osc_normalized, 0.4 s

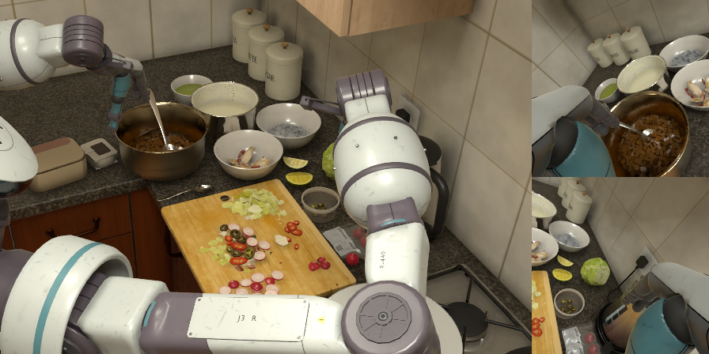R 621 -502 1196, 0 0 -100, 100 -1 0, 119, tips 21 -14 152, 30 130 154, 6 130 155. L 714 56 1134, 0 0 -100, -100 0 0, 119, tips 22 14 152, 30 -130 154, 6 -130 154. Camera -576 -716 2054, 76 25 -60, 34 -94 3

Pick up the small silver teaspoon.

[-0.034, -0.035, -0.086, 0.040, 0.006, -0.055, -1.00, 0.000, 0.000, 0.000, 0.000, 0.000, 0.000, 0.000, 0.000, 0.000, 0.000, 0.000, 0.000, 0.000, 0.000, 0.000, -1.00, 0.000, 0.000, 0.000, 0.000, 0.000, 0.000, 0.000, 0.000, 0.000]
